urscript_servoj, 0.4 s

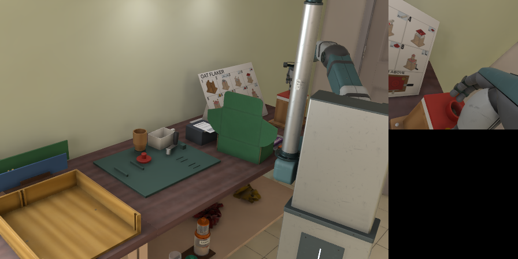R joints -33 57 51 27 6, 720 450 1044, 9 14 -99, 87 46 14, 68, tips 15 6 124, 21 89 126, 4 89 125. Torso joints 666. Base. Camera -1190 -148 1613, 78 48 -40, 54 -84 5
servoj([-0.5748, 0.9930, 0.8844, 0.4706, 0.1099])
rq_move(74)
set_thumb([0.015, 0.006, 0.124])
set_index([0.021, 0.089, 0.126])
set_middle([0.004, 0.089, 0.125])
set_torso([0.666])
set_base([0.000, 0.000, 0.0000])

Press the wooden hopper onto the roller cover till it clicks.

servoj([-0.6883, 0.8380, 1.1480, 0.1512, 0.1784])
rq_move(43)
set_thumb([0.015, -0.001, 0.124])
set_index([0.021, 0.094, 0.125])
set_middle([0.004, 0.094, 0.125])
set_base([0.000, 0.000, -0.0003])
